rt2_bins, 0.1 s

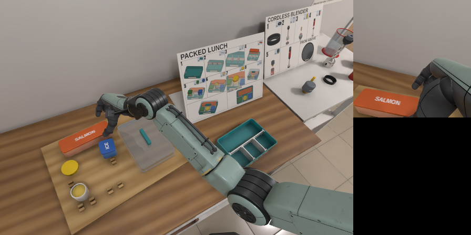R 567 595 993, -18 49 -85, 91 40 4, 46, tips 19 12 149, 19 101 150, 8 52 90, -13 48 79. Camera 142 408 1605, 58 -10 -80, -7 -99 8

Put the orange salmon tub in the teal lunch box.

0 129 134 128 125 129 133 154 128 128 128 128 128 128 128 128 128 128 128 128
